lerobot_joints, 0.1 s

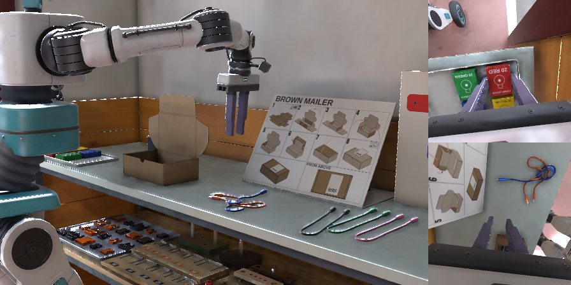R joints 102 40 -104 76 -75 84 -56, 551 -252 171, -1 8 -100, -100 -1 1, 32. L joints 102 81 -125 88 -87 67 7, 395 537 25, 1 0 -100, -2 100 0, 55. Torso joints 353. Base. Camera -577 -1350 393, 68 72 -16, 72 -69 0
{"right_j1.pos": 102.2, "right_j2.pos": 40.3, "right_j3.pos": -104.3, "right_j4.pos": 76.1, "right_j5.pos": -75.2, "right_j6.pos": 83.9, "right_j7.pos": -56.4, "right_grip.pos": 25, "left_j1.pos": 101.8, "left_j2.pos": 81.0, "left_j3.pos": -124.8, "left_j4.pos": 87.8, "left_j5.pos": -87.0, "left_j6.pos": 66.7, "left_j7.pos": 7.0, "left_grip.pos": 43, "t1.pos": 353.1, "forward.pos": 0.0, "left.pos": 0.0, "turn_left.pos": 0.0}

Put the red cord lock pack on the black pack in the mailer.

{"right_j1.pos": 102.2, "right_j2.pos": 40.3, "right_j3.pos": -104.3, "right_j4.pos": 76.1, "right_j5.pos": -75.2, "right_j6.pos": 83.9, "right_j7.pos": -56.4, "right_grip.pos": 25, "left_j1.pos": 102.3, "left_j2.pos": 81.3, "left_j3.pos": -124.4, "left_j4.pos": 88.1, "left_j5.pos": -87.2, "left_j6.pos": 67.5, "left_j7.pos": 7.1, "left_grip.pos": 41, "t1.pos": 353.2, "forward.pos": 0.0, "left.pos": 0.0, "turn_left.pos": 0.0}
